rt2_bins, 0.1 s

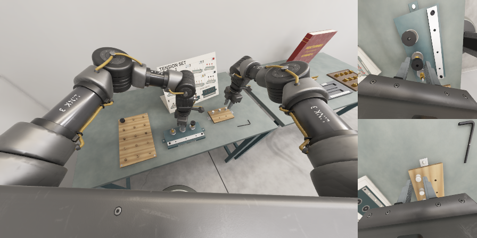R 677 -307 57, 0 0 -100, -94 -33 0, 29. L 494 -10 79, 1 0 -100, -99 16 -1, 37. Base. Camera 123 3 649, 59 2 -81, 3 -100 0

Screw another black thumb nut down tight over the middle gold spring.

0 128 128 128 128 128 128 188 128 128 128 128 129 170 169 128 128 128
